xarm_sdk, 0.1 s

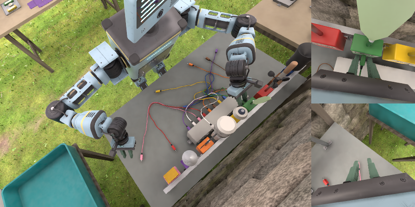R 443 -468 138, 38 -31 -87, -63 -78 0, 26. L 619 154 184, 50 1 -87, 1 -100 -1, 24. Base. Camera 681 -303 972, -40 14 -90, 61 78 -16
right.set_servo_cartesian([443.0, -468.0, 137.7, 179.7, -29.6, -38.7])
right.set_gripper_position(199)
left.set_servo_cartesian([618.5, 153.9, 184.1, -179.4, -30.0, 0.3])
left.set_gripper_position(184)
base.move(0.0, 0.0, 0.0)

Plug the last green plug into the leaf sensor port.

right.set_servo_cartesian([442.5, -468.2, 137.7, 179.7, -29.6, -38.7])
left.set_servo_cartesian([617.9, 154.0, 184.8, -179.5, -30.0, 0.3])
left.set_gripper_position(218)
base.move(-0.1, 0.0, 0.0)
